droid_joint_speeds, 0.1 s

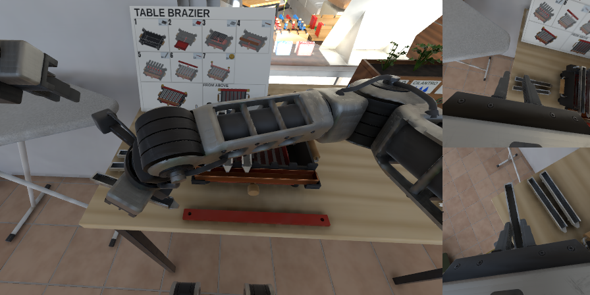R joints 79 2 -88 115 -122 70 43, 289 170 88, 18 53 -83, 95 -31 0, 20. L joints 115 82 -95 133 -101 79 51, 414 300 209, 57 -1 -82, -3 -100 0, 28. Torso joints 357. Base. Head 1 49. Camera 118 2 407, 66 1 -75, 2 -100 0

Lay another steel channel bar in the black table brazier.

[0.15, 0.23, 0.24, 0.30, 0.02, 0.45, 0.60, 1.00, 0.00, 0.00, 0.00, 0.00, 0.00, 0.00, 0.00, 0.75, 0.000, 0.000, 0.000, 0.00, 0.00, 0.00]
